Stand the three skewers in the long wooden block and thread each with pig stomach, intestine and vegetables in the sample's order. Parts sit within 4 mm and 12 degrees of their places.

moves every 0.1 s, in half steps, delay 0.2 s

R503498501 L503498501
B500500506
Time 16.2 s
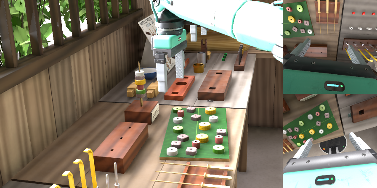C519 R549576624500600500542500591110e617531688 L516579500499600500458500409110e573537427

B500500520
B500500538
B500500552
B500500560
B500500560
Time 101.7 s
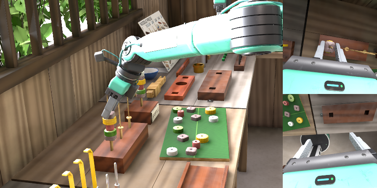C519 R575576668500600500517500599110e652542718 L470608531452587514528500596030e558537456

L502498499500500500514
hold
hold
hold
L511498495
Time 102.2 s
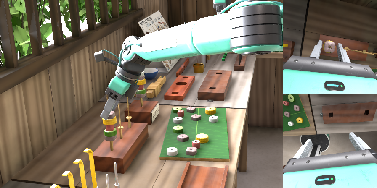C519 R575576668500600500517500599110e652542718 L470608531452587514528500596044e558537456

L527496491
L550496485
L577500482
L592516491e523496457
L590540507e512504477
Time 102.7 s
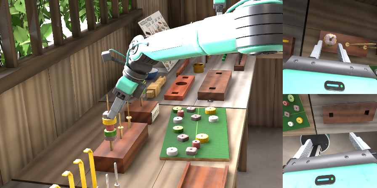C519 R575576668500600500517500599110e652542718 L480608529452586514528500596044e561536449

L585560520
L581570526
L582570528
L579570527
L573566523
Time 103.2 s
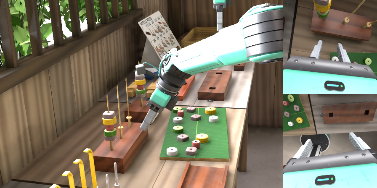C519 R575576668500600500517500599110e652542718 L502623534452586514528500596044e562541446

L558556519500502500500
L539538514
L523524508
L512510503
hold
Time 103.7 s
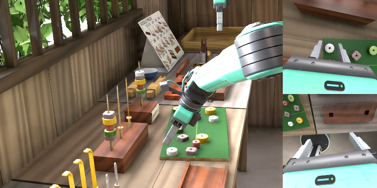C519 R575576668500600500517500599110e652542718 L514636538452586514529500596044e561548448

hold
hold
hold
hold
L501498497
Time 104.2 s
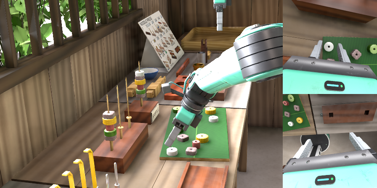C519 R575576668500600500517500599110e652542718 L515636539452586514529500596044e560549448

hold
hold
hold
L501510497
L501522497
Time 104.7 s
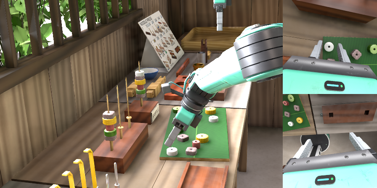C519 R575576668500600500517500599110e652542718 L515636538452586514529500596044e561549448

L502532499
L502534499
L502526499
L504516498
L502504499
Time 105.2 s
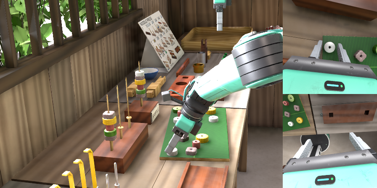C519 R575576668500600500517500599110e652542718 L515644538452587514529500596044e560553449

hold
hold
hold
L502498499502500499497
L502498499502500499496e498496505
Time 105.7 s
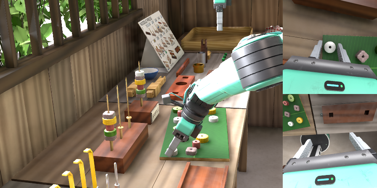C519 R575576668500600500517500599110e652542718 L515644538452586514529500596044e560554450

L502498499500500500497
hold
L503500497500500500497
hold
L501498497500500500497
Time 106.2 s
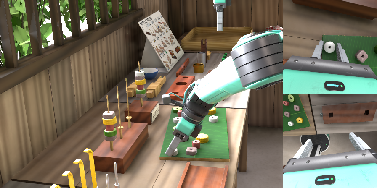C519 R575576668500600500517500599110e652541718 L515644538452587515529500596035e560553450

hold
L502500499500500500497
hold
L502490499
L502472499
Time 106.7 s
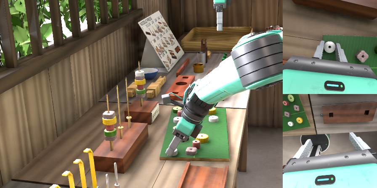C519 R575576668500600500517500599110e652541718 L515644538452587515529500596032e560553450

L495446498
L482418495
L464404487
L449406483
L439412479
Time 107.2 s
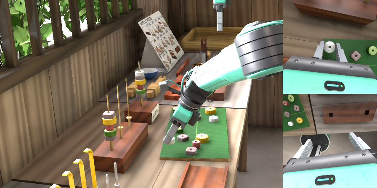C519 R575576668500600500517500599110e652541718 L511629537452587515529500596032e561544447

L432412479
L431412477e507456501
L431412477
L431412477
L430414480
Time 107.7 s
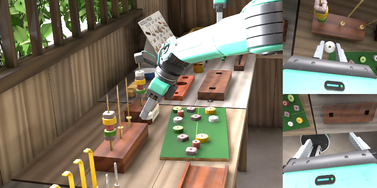C519 R575576668500600500517500599110e652541718 L495609532452587515529500596032e563535445

L436426484
L445438489
L459458496
L476476500
L489488500
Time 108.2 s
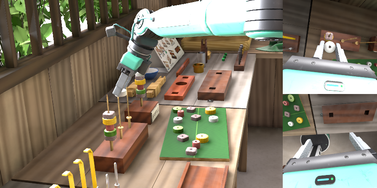C519 R575576668500600500517500599110e652542718 L478589528453587515529500596032e563528449

L497496499
hold
hold
hold
hold
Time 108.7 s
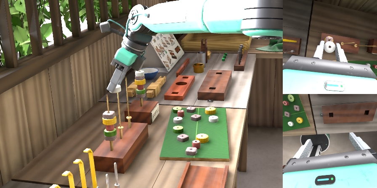C519 R575576668500600500517500599110e652542718 L476588529452587515529500596032e563528450

L504500498
hold
hold
hold
L496496502e496496511
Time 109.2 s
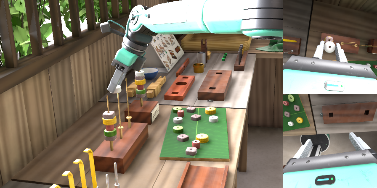C519 R575576668500600500517500599110e652542718 L476588529452587514529500596032e563528449

L490496502e495496513
L481496506
L475500508
L477504508
L485508504
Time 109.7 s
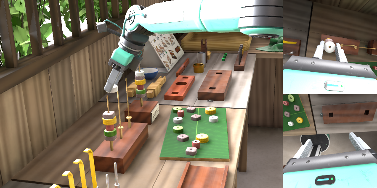C519 R575576668500600500517500599110e652542718 L472588530453587514529500596032e561528453

L494512501
L499516498501500502500
L501522497
L501526497
L502536499
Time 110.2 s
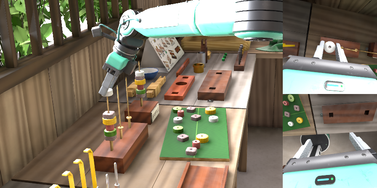C519 R575576668500600500517500599110e652542718 L470592531452587515529500596032e559531454

L502546499e491518510
L502546499
L502538499
L504524498
L503512497
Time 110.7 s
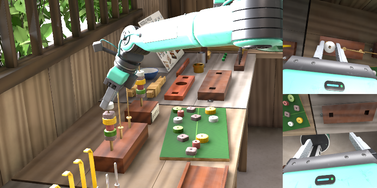C519 R575576668500600500517500599110e652542718 L470603531452587515529500596032e558535455

hold
L502500499
hold
hold
L502500499500500500512
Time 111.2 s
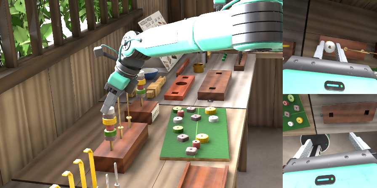C519 R575576668500600500517500599110e652542718 L470605531452586515529500596032e558536455

hold
hold
hold
L506496498
L517494493
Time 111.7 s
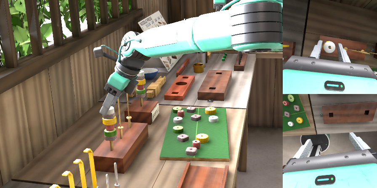C519 R575576668500600500517500599110e652542718 L470605531452587515529500596044e558536455

L535494489
L560496487500502500500
L581500491499506498500e524486459
L585514511499514498500
L582532534498520496500
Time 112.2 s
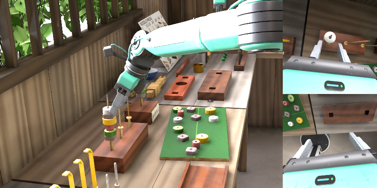C519 R575576668500600500517500599110e652542718 L481605529452587515531500595044e562534448

L577546552498526496500
L575552557499528498500
L576554561501528497500
L575550559501528497500e485520522
L575550559500530500500e483522527
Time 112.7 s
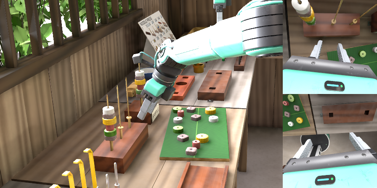C519 R575576668500600500517500599110e652542718 L501616542458588524551500586044e561538448

L575550559501530502500e484524524
L575554559503530501500e483530531
L569552555503526501500
L557546545503522501500
L542536532503518501500
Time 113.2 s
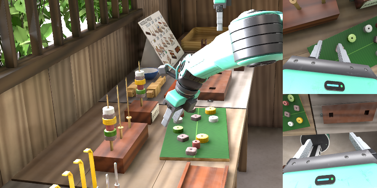C519 R575576668500600500517500599110e652542718 L520630558466587535571500570044e557544455

L525524518503512501500
L514514507500506500500
L505504502500502500500
hold
hold
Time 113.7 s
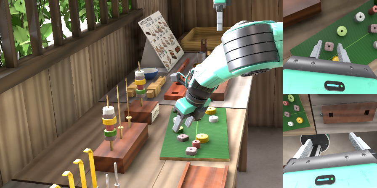C519 R575576668500600500517500599110e652542718 L526636563469587539578500563044e556548458

L501498497
hold
hold
L502510499
L502522499500502500500
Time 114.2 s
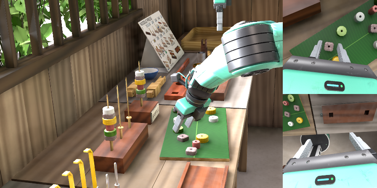C519 R575576668500600500517500599110e652542718 L526636563469587539578500563044e556548458

L503534497
L503534497500502500500
L504526498
L502514499
hold
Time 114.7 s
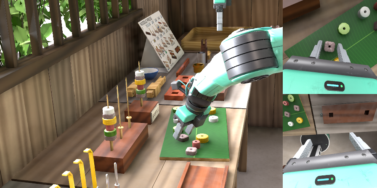C519 R575576668500600500517500599110e652542718 L526644563469587539579500562044e555553459

L501500497
hold
hold
L502498499500500500497
L502498499500500500496
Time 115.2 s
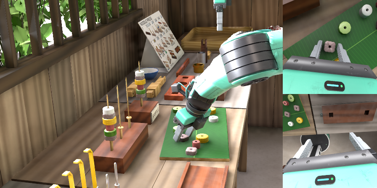C519 R575576668500600500517500599110e652542718 L526645563469587539579500562044e555554459

L501498497500500500497
L501498497
L501498497501500502497
hold
L502498499500500500497
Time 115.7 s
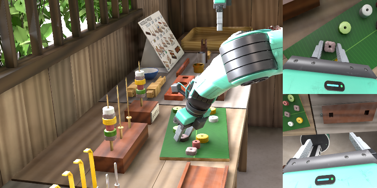C519 R575576668500600500517500599110e652542718 L526645563469587539579500562035e555554459

hold
L502498499500500500497
hold
hold
L501500497500500500497
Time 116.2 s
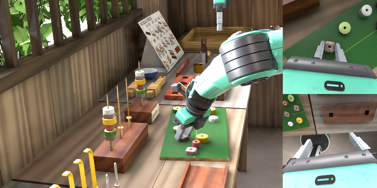C519 R575576668500600500517500599110e652542718 L526645563469587539579500562030e555554459

hold
hold
L501490497
L501472497
L494444496500498500500
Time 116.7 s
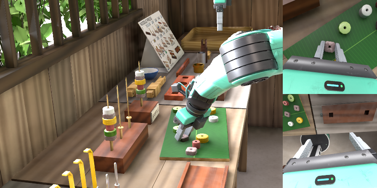C519 R575576668500600500517500599110e652542718 L526644563469587539579500562030e555553459

L481418491500492500500
L461404484499484498500
L442406477498474496500
L432412473499470498500
L426414471499468498500
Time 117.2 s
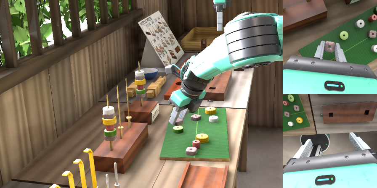C519 R575576668500600500517500599110e652542718 L518624560466587535571500570030e557541456

L426416469497468499500e504454505
L426414471498468501500e502458510
L426416471499468503500e501464513
L425416472502466504500e502466514
L429422476502470504500
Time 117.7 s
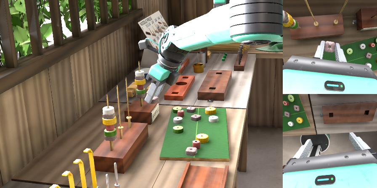C519 R575576668500600500517500599110e652542718 L499603552458588523548500588030e558530457

L438436483502474504500
L456458489501482502500
L472474495501488502500
L487488499
hold
